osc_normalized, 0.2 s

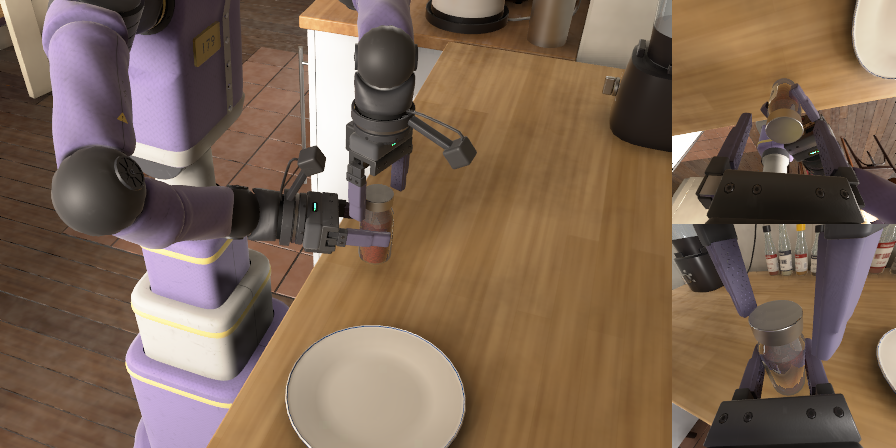R 364 -120 71, 92 37 -14, 38 -93 0, 38. L 361 -121 121, 0 1 -100, -35 -94 0, 68. Camera 550 -759 618, -28 72 -63, 93 36 0

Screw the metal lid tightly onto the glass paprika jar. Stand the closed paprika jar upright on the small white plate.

[0.000, 0.000, 0.000, 0.000, 0.000, 0.000, 0.99, 0.002, 0.001, 0.085, 0.000, 0.000, 0.000, -1.00]
